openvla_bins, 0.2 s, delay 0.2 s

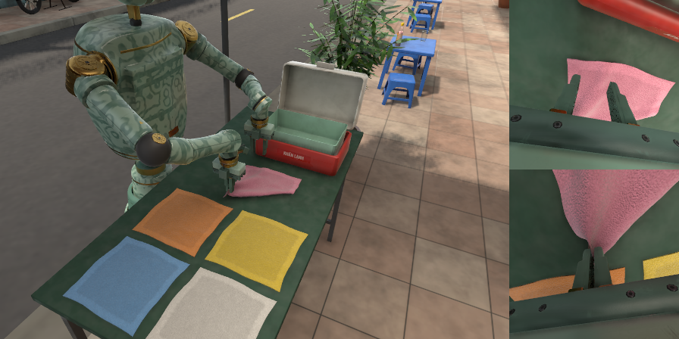R -92 71 1284, -1 80 60, 89 28 -36, 4. L 16 -78 1398, -2 81 59, 93 23 -29, 40. Base. Camera 854, 2 -81 -59

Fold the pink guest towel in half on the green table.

128 128 128 128 128 128 3 119 144 136 127 126 126 93 128 128 128
